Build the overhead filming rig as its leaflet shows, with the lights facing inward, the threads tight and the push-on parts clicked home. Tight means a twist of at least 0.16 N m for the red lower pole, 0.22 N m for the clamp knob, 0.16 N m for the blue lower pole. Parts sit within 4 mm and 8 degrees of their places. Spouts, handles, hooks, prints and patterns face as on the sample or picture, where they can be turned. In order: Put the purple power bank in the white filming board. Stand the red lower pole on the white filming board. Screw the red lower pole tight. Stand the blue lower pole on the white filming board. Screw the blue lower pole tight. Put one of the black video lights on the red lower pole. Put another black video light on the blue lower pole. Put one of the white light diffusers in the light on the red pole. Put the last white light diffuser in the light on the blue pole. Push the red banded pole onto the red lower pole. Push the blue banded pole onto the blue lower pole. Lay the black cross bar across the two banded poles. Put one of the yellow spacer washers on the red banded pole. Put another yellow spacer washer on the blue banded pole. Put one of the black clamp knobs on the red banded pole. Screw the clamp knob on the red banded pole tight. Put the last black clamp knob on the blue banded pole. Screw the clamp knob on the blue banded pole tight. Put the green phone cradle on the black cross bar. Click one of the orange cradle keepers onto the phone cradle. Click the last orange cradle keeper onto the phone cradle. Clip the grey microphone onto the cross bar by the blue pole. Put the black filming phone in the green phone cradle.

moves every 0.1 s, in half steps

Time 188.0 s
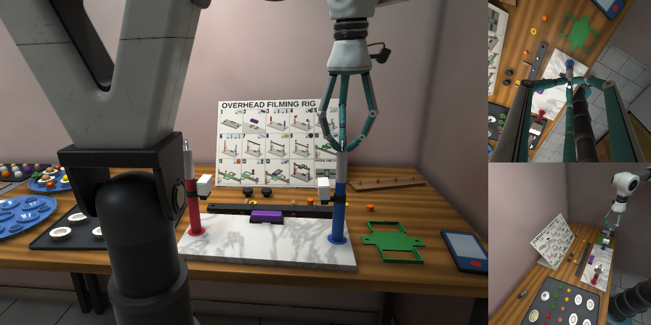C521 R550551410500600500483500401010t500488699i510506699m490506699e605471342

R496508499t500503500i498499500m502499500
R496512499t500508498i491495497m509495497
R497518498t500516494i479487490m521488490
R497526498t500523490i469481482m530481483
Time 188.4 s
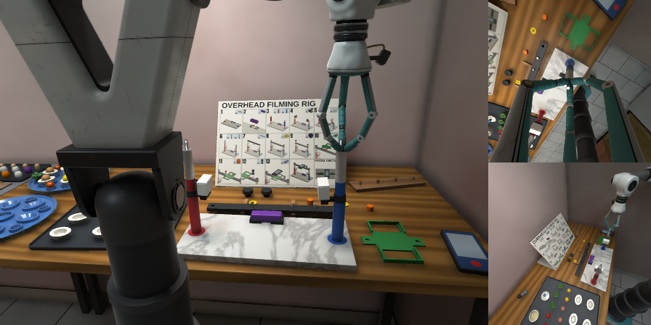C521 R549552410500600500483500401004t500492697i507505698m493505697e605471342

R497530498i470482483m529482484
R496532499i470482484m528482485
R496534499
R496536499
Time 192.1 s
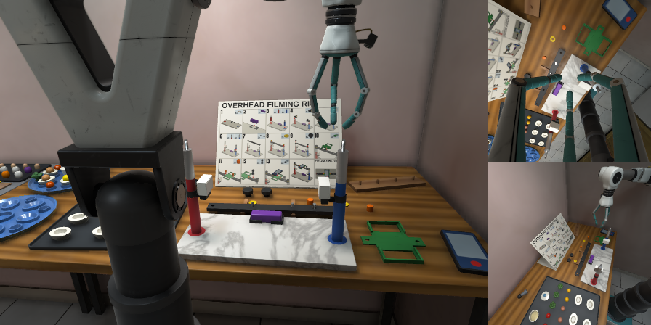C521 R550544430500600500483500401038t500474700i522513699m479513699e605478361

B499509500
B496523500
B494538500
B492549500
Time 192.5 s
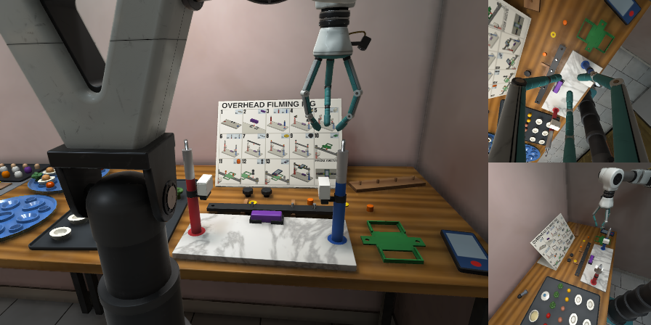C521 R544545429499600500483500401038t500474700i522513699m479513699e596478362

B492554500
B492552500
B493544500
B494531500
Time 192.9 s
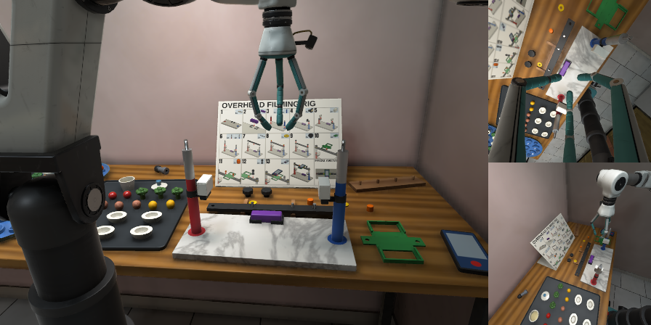C521 R516543430501600500483500401038t500474700i522513699m479513699e573478362

B497515500
R521504495
hold
hold
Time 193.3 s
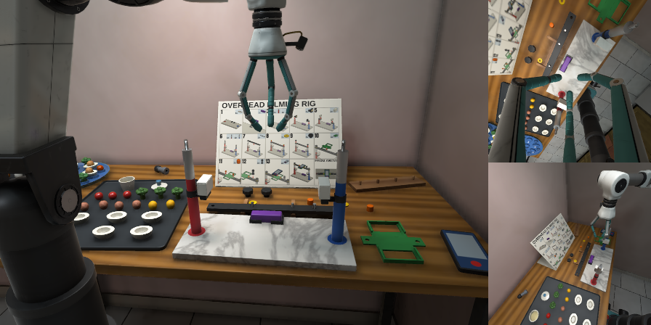C521 R514544429500600500483500401038t500474700i522513699m479513699e570477359

hold
hold
hold
hold
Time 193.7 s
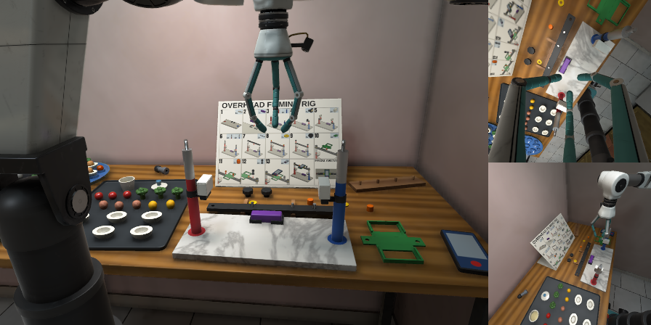C521 R515544429499600500483500401038t500474700i522513699m478513699e570478360

hold
hold
hold
R500506507500494500500t500497500i503502500m497502500 B500500500
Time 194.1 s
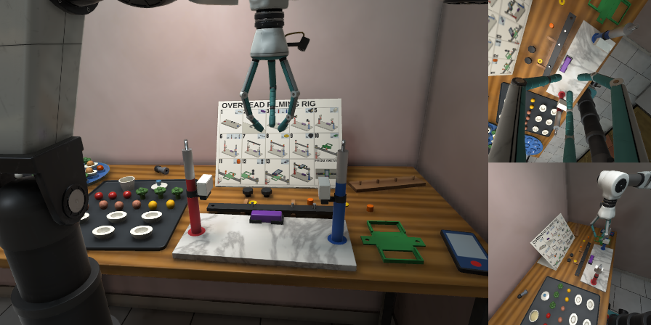C521 R514544429500600500483500401038t500474700i522513699m479513699e569478361

R499518519500484500500t500491500i508505500m492505500
R499544539500468500500t500491500i508505500m492505500
R499568554500452500500i505503500
R501590563501442498500m498501500
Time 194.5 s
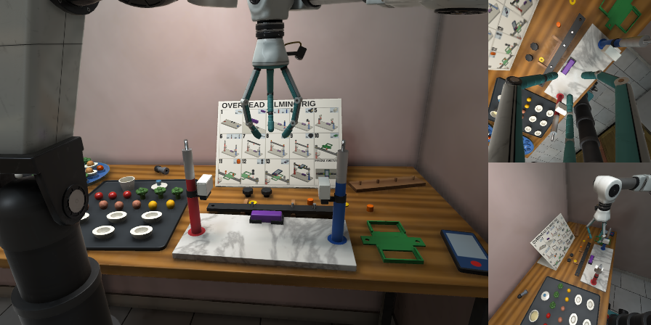C521 R514550435500600499499499400057t500465700i530518699m470518700e568481365

R504602562501436498500
R503610557503432500500
R501616548503432500500
R500618540503432500500
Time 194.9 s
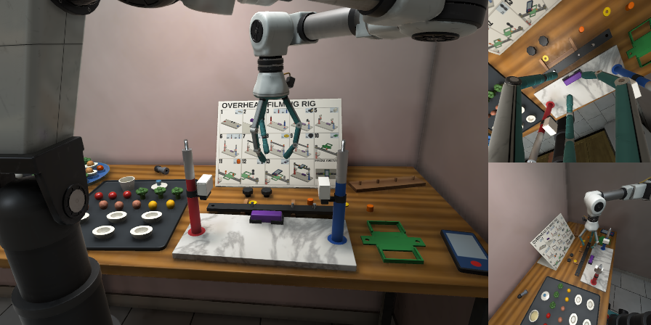C521 R515569445500600499537499407057t500465700i530518699m470518700e566489373

R499620532503434500500
R498620523503436500500
R499614514501440498500
R500592507501452498500e489526514
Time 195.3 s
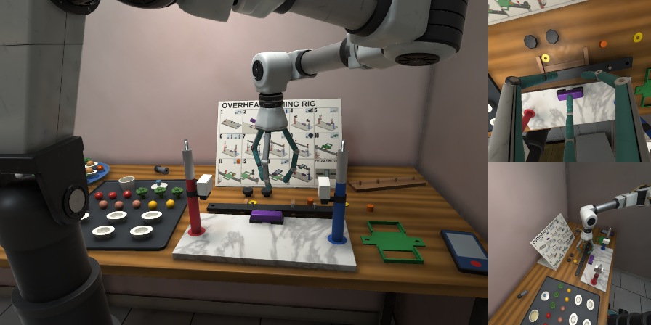C521 R516587450500600500566500425057t500465700i530518699m470518700e563496378

R499566502500466500500
R497534500502482501500
hold
R497502498
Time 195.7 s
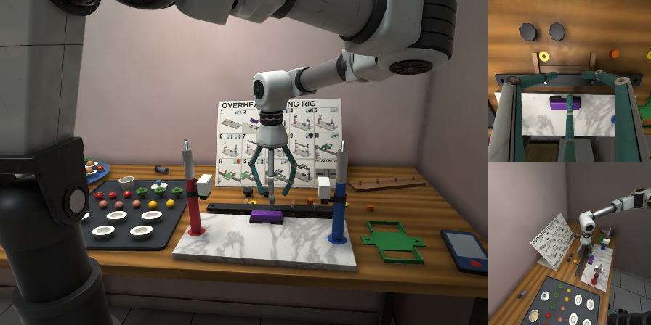C521 R516599451500600500579500439057t500465700i530518699m470518700e562499380

hold
hold
hold
R497508498
R497518498
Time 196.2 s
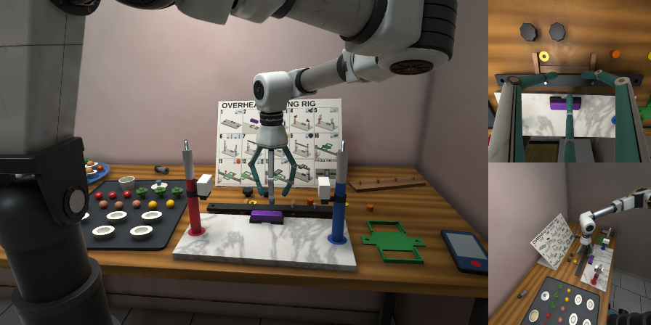C521 R516599451500600500579500439057t500465700i530518699m470518700e562499379

R496532495
R496538495
R497532498
R498522499501500498500
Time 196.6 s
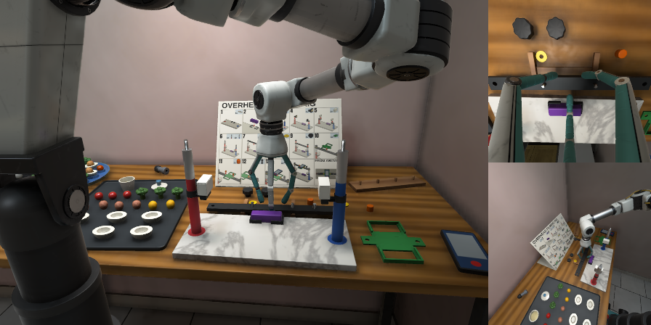C521 R515605450500600500579500439057t500465700i530518699m470518700e561501380

R498512499
R497508498
hold
hold
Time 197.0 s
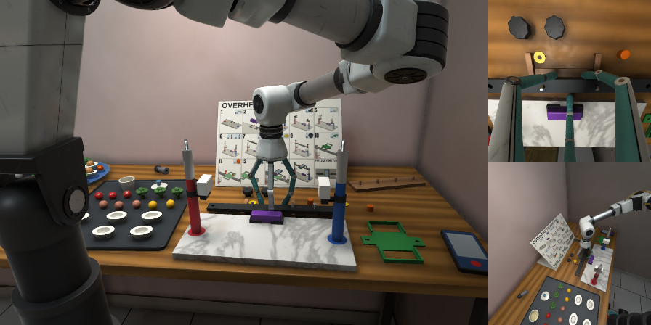C521 R515607450500600500579500439057t500465700i530518699m470518699e560502381

Rm499500500
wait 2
Rt500505500i496497500m504497500
hold
Rt500505500i496497500m504498500
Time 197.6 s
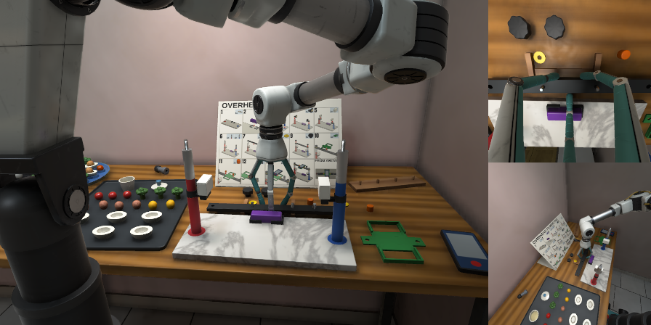C521 R515607450500600500579500439050t500469700i528516699m473515699e560502381

Rt500505500i496498500m504498500
Rt500505500i495498500m504498500
Rt500501500i495498500m504498500
Ri495498500m500500499
Ri495498500
Ri495497500
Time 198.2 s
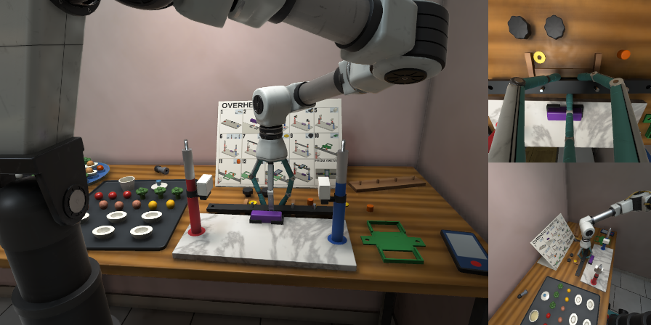C521 R515607450500600500579500439043t500472700i523513700m474515699e560502380

Ri494497500m500500501
Ri494497500m500500501
Ri497500499
Rt500505499i493498497m506497498
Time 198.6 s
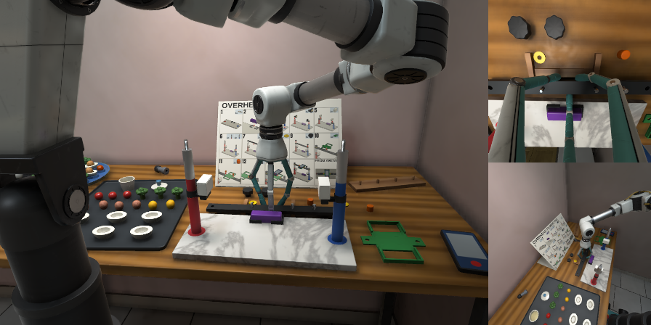C521 R515607450500600500579500439040t500472700i519510700m473515700e560502380

Rt500506499i493497497m508496498
hold
Rt500502499
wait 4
R498484499
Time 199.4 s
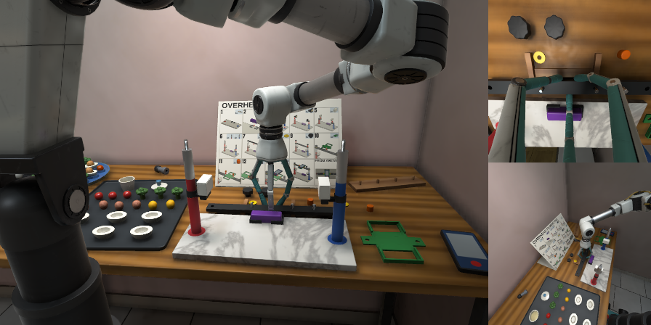C521 R515607450500600500579500439035t500476698i517508699m474515700e560502380

R498466499
R498440499
R497418498
R497394498
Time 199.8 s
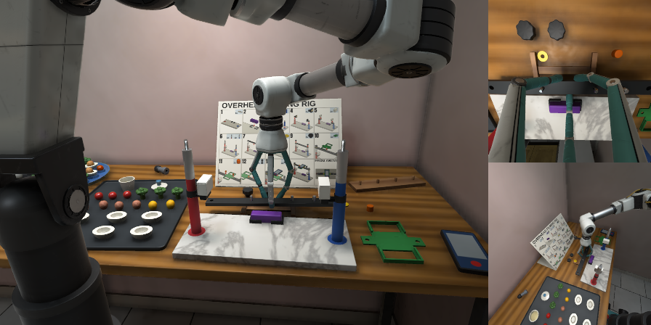C521 R516600450500600500579500439035t500477698i517507699m474515700e562499379

R496378495
R496370489
R493368482
R492370474
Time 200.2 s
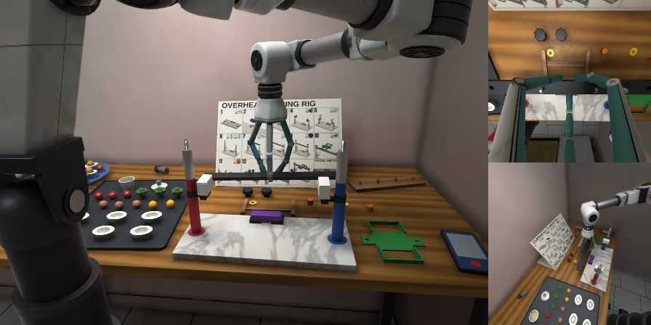C521 R515579449500600501579500439035t500477698i517507699m474515700e564492376

R490372463i494500499
R487378450498502499500
R485386436
R481396421
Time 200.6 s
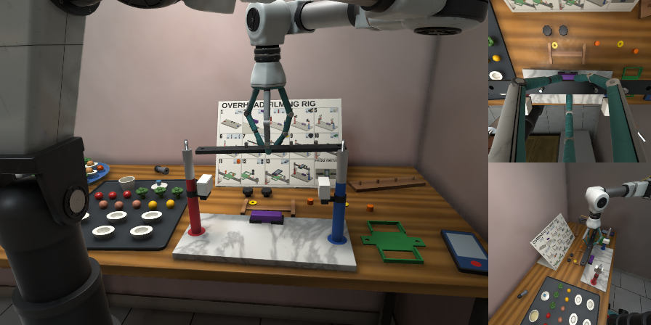C521 R513558442501600501579500438035t500477698i517507699m473514700e567485371

R480406410
R477418403
R476428405
R480446420
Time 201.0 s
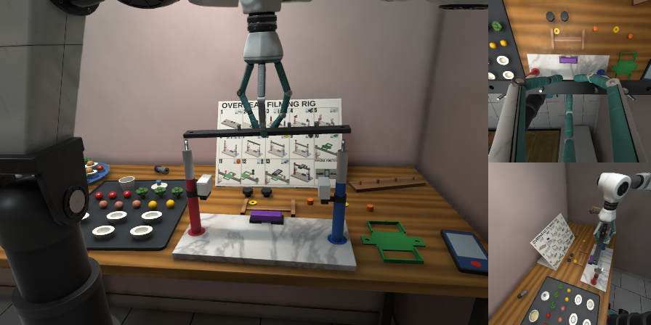C521 R510544427501600501578500438035t500477698i517507699m473514700e569478361

R484464441
R489480467499502502500
hold
hold
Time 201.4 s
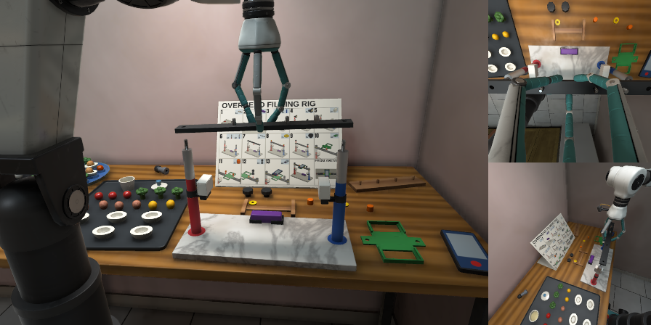C521 R508540419500600501578500438035t500477698i517507699m473514700e570476356

hold
R497502498
R497510498
R497514498500502497500
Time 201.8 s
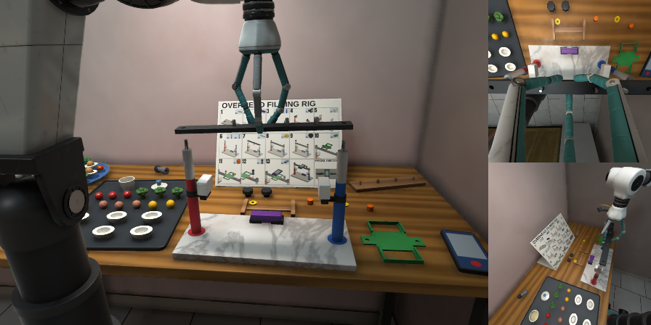C521 R508541419500600500578500437035t500477698i517507699m473514700e570476356

R498514496
R497510498
R497506498
Rm507497498
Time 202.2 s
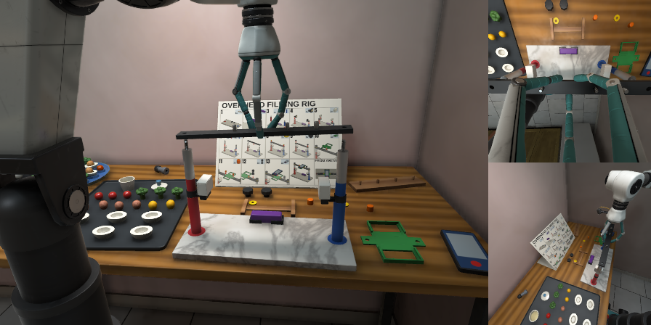C521 R508543419501600500577499437035t500477698i517507699m473514700e569477356

hold
hold
R497498500
R497502500
R497508500
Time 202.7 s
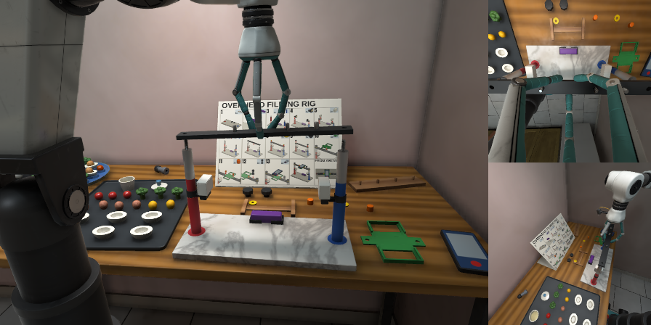C521 R509543419501600500577499437035t500477698i517507699m473514700e569477357

R497512500
hold
hold
hold
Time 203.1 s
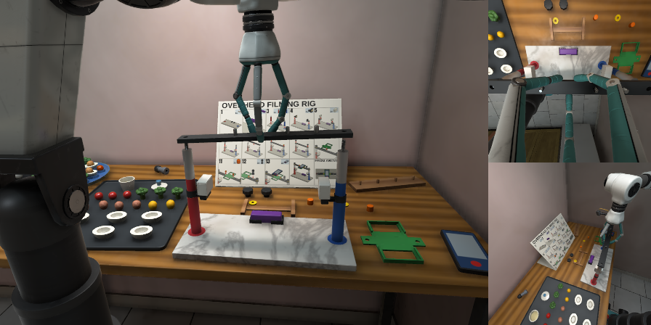C521 R509545419501600500577499437035t500477698i517507699m473514700e569477357

hold
R494502495
R495508494
R495514494
R496516495
